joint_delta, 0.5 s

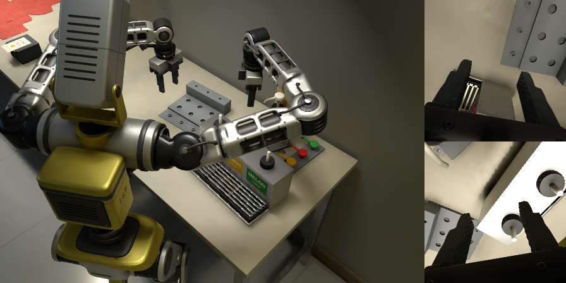R joints 131 68 -118 106 -73 93 -63, 405 -333 281, 4 3 -100, -99 -16 -4, 54. L joints 103 3 -96 71 105 -90 -52, 467 -41 239, 0 0 -100, 87 -50 0, 54. Torso joints 403. Base. Camera -559 -400 1062, 68 14 -72, 19 -98 0

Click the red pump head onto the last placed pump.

R514595519412476517550500 B500500500
